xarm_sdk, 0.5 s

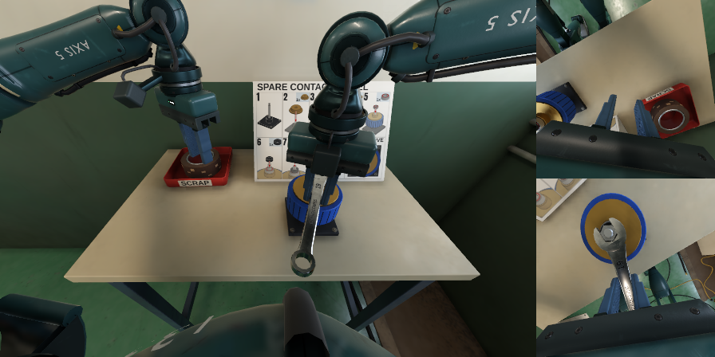R 349 -42 156, 0 0 -100, -21 -98 0, 20. L 405 195 187, -1 1 -100, 50 87 0, 32. Base. Head 8 40. Camera 113 12 384, 76 11 -64, 14 -99 0
right.set_servo_cartesian([349.0, -41.7, 156.3, -180.0, 0.2, -12.3])
right.set_gripper_position(157)
left.set_servo_cartesian([405.0, 194.8, 187.3, 179.9, -0.5, 150.2])
left.set_gripper_position(249)
base.move(0.0, 0.0, 0.0)
head.move(8.1, 40.0)

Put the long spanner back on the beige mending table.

right.set_servo_cartesian([341.7, -44.1, 157.4, -179.8, -0.2, -10.8])
right.set_gripper_position(0)
left.set_servo_cartesian([405.2, 194.7, 187.3, 179.9, -0.5, 150.2])
